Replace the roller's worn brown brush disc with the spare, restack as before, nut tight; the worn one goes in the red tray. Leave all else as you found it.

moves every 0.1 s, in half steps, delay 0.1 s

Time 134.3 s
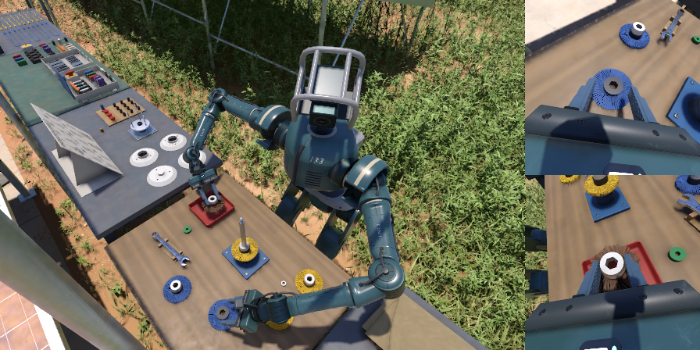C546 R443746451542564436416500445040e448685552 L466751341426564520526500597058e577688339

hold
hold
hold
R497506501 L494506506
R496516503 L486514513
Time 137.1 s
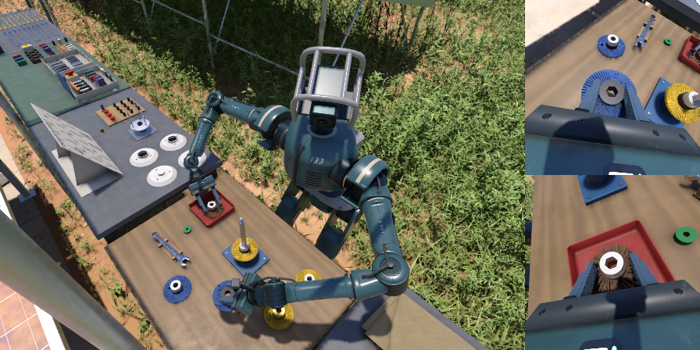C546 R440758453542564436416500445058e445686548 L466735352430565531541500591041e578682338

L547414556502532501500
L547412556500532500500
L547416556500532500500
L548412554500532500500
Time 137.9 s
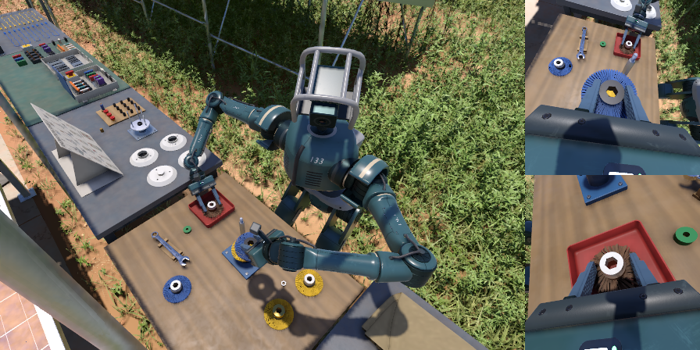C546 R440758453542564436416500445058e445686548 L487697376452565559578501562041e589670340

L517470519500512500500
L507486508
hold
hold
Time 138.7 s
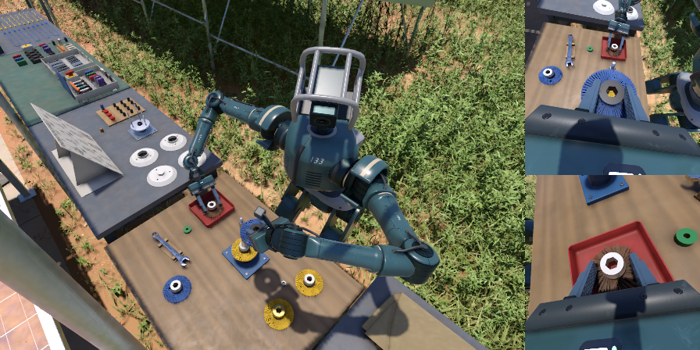C546 R440757453544564437418500443058e445686548 L489692381456564563582500557041e588668340

R501482498500488500460 L457502561501500498500
R501490498500492500460 L453502568
R500498500500496500460 L456504562e445484508
R502500501500500500460 L470516545e462490506
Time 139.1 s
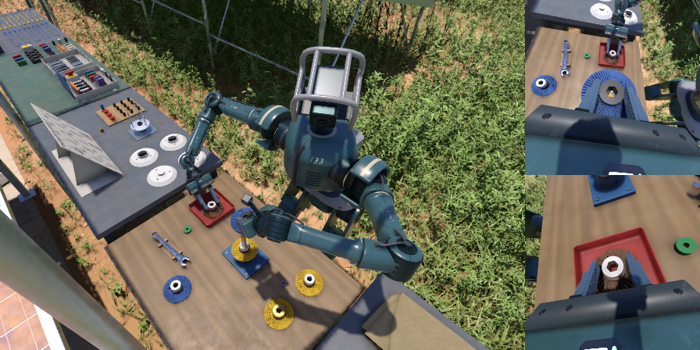C546 R440754453548565441422500437042e443686547 L480692394457565563582500557041e578666340

R502500501500500500462 L484528525e480500503
L492538510502500501500
L496542503
L500544500
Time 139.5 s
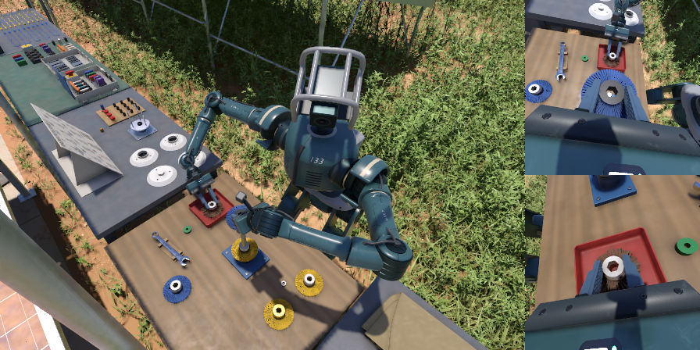C546 R441754453548565441422500437035e443686547 L477700399457564564583500556041e572667341

L501546498
L501556498
L500570500
L500578500
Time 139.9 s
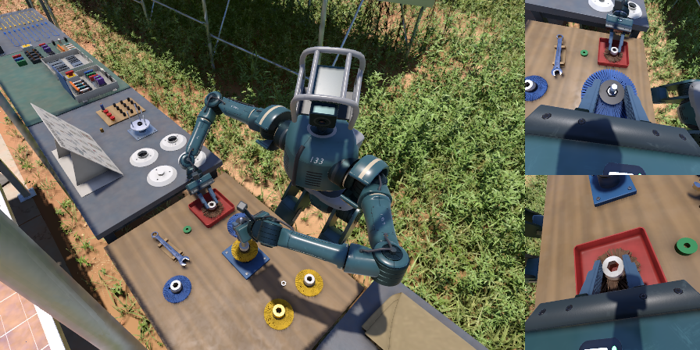C546 R441754453548565441422500437035e443686547 L477710399457564564583500556041e572671340

L500580500e495530497
L500580500
L498580499
L499570497
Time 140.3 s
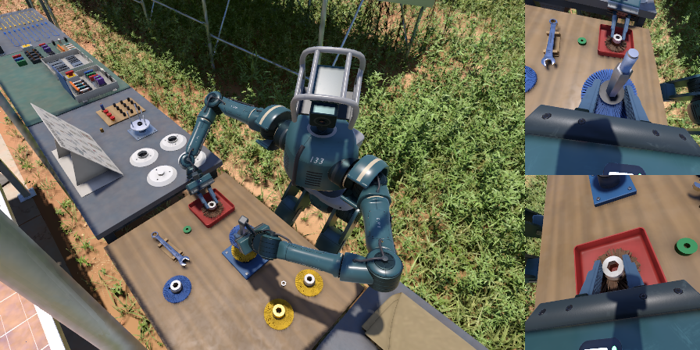C546 R441754453548565441422500437035e443686547 L477727399457564564583500556041e571678339

L501552498
L500536500
L500524500500498500518
L500512500
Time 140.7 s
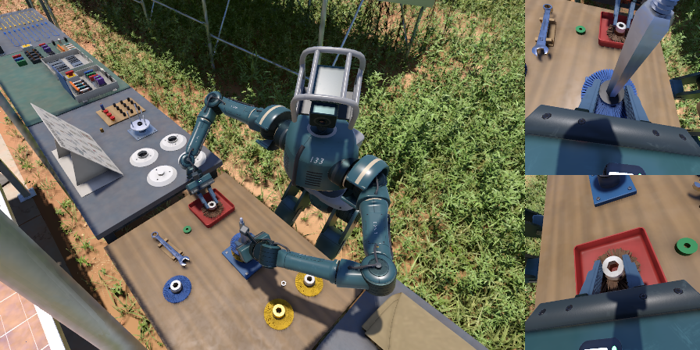C546 R441754453548565441422500437035e443686547 L477738399457564564583500556044e570685339

hold
hold
hold
hold
R498488499 L507498488
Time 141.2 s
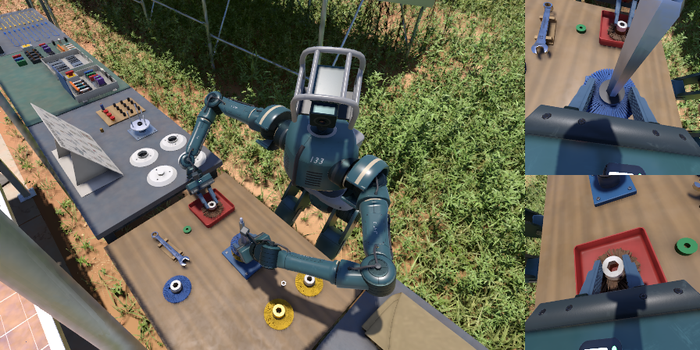C546 R441754453548565441422500437035e443686547 L477739399456564564582500557059e570685339

R499470497 L516496475
R504446493 L532490456
R511426484 L547488439
R523420463 L566494431e583498496
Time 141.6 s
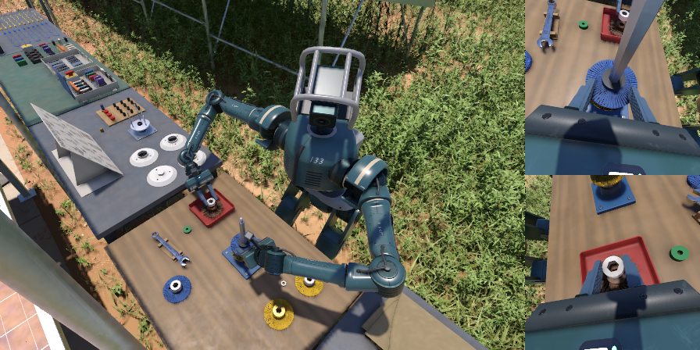C546 R442743451548565441422500437035e445685549 L484737390456564563582500557059e580686338

R536422444 L580502435498500499500e591494501
R541424434 L592514446498498499500
R542424432498502499500 L599522459
R543424430e473472458 L599530466500498500500
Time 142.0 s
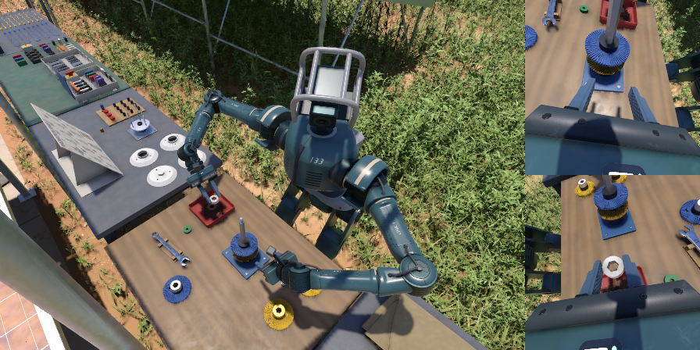C546 R450727438548565441422500437035e441682543 L503739378456564563582500558059e600686340

R543426430 L600530469
R542426432 L602530470500498500500
R542426432 L600530469498496499500
R542424432 L592528471
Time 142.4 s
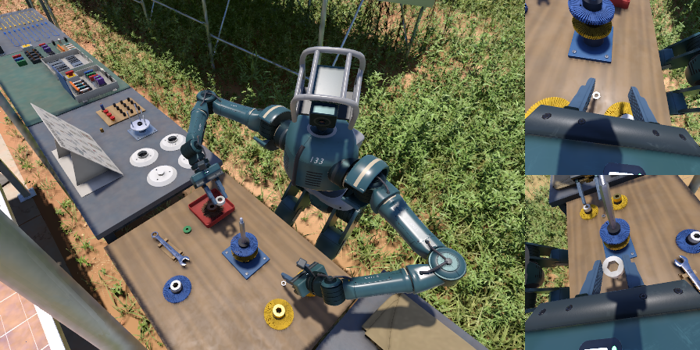C546 R460711423548565441422500437035e435675532 L525745372454564561580500560059e621687348

R542424429 L582526472
R539432435 L559518480500500500500
R534438443e493452439 L536512488
R524456461e498462458 L516506495
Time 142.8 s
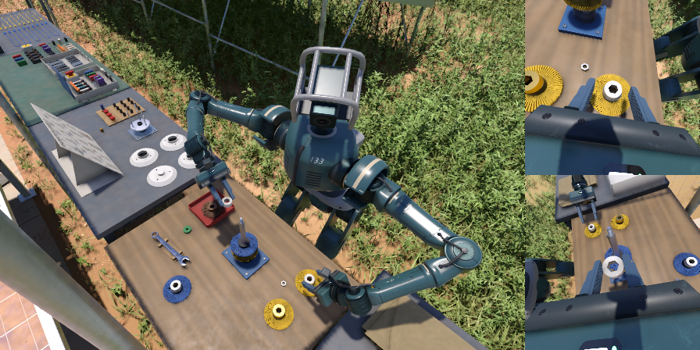C546 R468697411548565441422501437035e432668520 L538749368454564561580500560059e630686354

R515472477e500478475 L505502498
R507488488e500492488
Re500498496
hold
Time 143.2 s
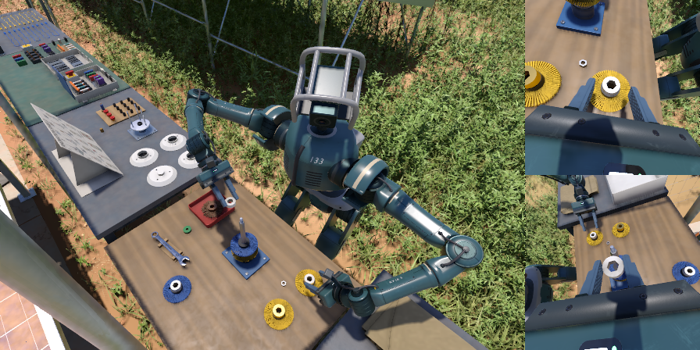C546 R471692406548564441422500437035e431662513 L539750367454564561580500560059e631686355

L500500500500498500500
hold
L500500500
R501500498
